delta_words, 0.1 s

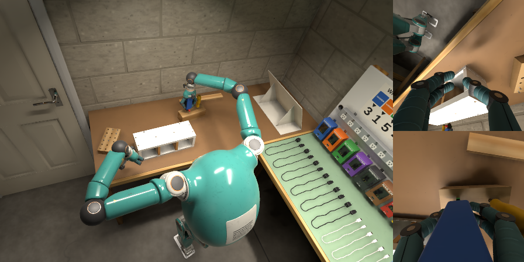R 76 1097 1127, -2 100 2, 86 1 52, 36, tips 0 -26 145, 12 26 146, -12 27 146. L -196 1104 680, 18 92 34, -89 1 45, 14, tips 0 16 146, 12 -15 147, -12 -15 147. Base. Camera 1234, 9 77 64, 99 -12 0

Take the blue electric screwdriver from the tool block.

R up 12 tipaway 0 close 15t500535483i500471489m500470489 L away 1 open 1t500500500i500500500m500501500 B500500500
